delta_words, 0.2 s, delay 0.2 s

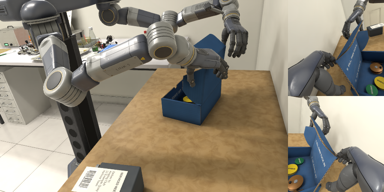R 156 294 642, 14 92 35, 93 -24 26, 69, tips 15 5 125, 21 89 125, 4 89 125, -13 90 121, -28 91 108. L 289 292 843, -27 92 -27, -13 24 96, 64, tips 14 -7 124, 21 -86 125, 4 -87 126, -12 -87 122, -27 -89 109. Base. Camera 1246, -6 46 88, 99 12 0

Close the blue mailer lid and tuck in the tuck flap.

R left 2 away 16 cw 5 tipleft 1 close 7t500507500i500498500m500497500r500497500l501499501 L left 14 near 4 tipaway 1 ccw 4 open 1t500500500i500500500m500500500r500500500 B500500500
